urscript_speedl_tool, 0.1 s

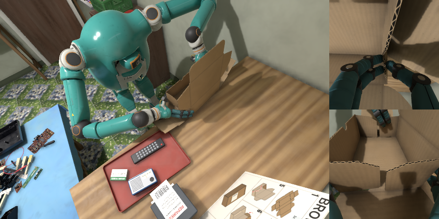R -27 668 492, 71 42 56, 65 -9 -76, 126, tips 0 -93 133, 12 88 137, -12 85 140. L 148 636 631, 35 86 -38, 73 0 68, 1, tips 0 12 145, 12 -8 146, -12 -5 146. Base. Camera 1523, -13 81 57, 99 16 0

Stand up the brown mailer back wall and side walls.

speedl(in_tool([0.000, 0.000, 0.000, 0.00, 0.00, 0.00]), a=5) # right
rq_move(0) # right
set_thumb([0.000, -0.024, -0.011]) # right
set_index([0.000, 0.022, -0.004]) # right
set_middle([0.000, 0.019, -0.004]) # right
speedl(in_tool([0.000, 0.000, 0.000, 0.00, 0.00, 0.00]), a=5) # left
rq_move(227) # left
set_thumb([0.000, 0.046, -0.001]) # left
set_index([0.000, -0.057, -0.001]) # left
set_middle([0.000, -0.087, -0.001]) # left
set_base([0.000, 0.000, 0.00])
